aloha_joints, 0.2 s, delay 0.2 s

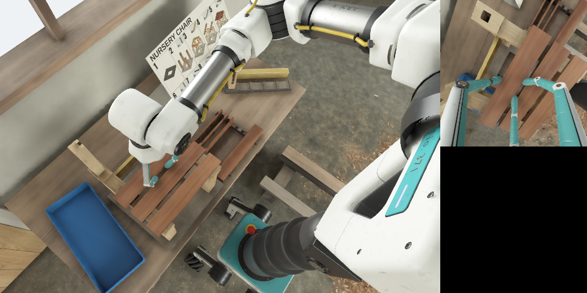R joints 64 18 -95 111 61 -87 -84, 422 71 216, 0 0 -100, -100 1 0, 48, tips 0 -36 200, 23 16 198, -23 16 198. Torso joints 470. Base. Camera 176 205 966, 18 -36 -92, -79 -60 8
[1.111, 0.308, -1.661, 1.942, 1.069, -1.527, -1.467, 0.28, 0.000, -0.036, 0.200, 0.023, 0.016, 0.198, -0.023, 0.016, 0.198, 0.470, 0.000, 0.000, 0.000]

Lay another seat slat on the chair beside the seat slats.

[1.100, 0.305, -1.672, 1.927, 1.054, -1.514, -1.473, 0.19, 0.000, -0.023, 0.197, 0.024, 0.007, 0.197, -0.025, 0.007, 0.197, 0.470, 0.000, 0.000, 0.000]
